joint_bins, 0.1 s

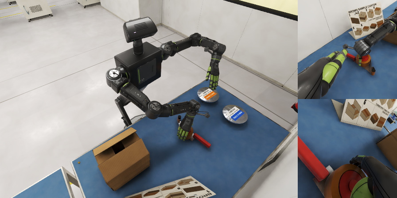R joints 71 -9 -98 60 57 -102 144, 485 37 838, -2 8 -100, 31 -95 -9, 96, tips 15 -23 117, 21 116 118, 4 117 119, -13 117 116, -28 111 97. L joints 58 86 -43 112 118 -74 4, 366 300 1109, -30 -33 -89, -85 52 9, 29, tips 56 -104 74, 27 -144 97, 4 -153 102, -18 -144 98, -39 -120 89. Torso joints 461. Base. Camera 759 -520 1851, -52 41 -75, 65 76 -3

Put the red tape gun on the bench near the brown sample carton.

128 128 128 128 128 128 128 255 128 131 129 128 125 129 128 125 129 128 125 129 128 127 129 128 128 128 128 128 128 128 77 128 128 128 128 128 128 128 128 128 128 128 128 128 128 128 128 128 128 128
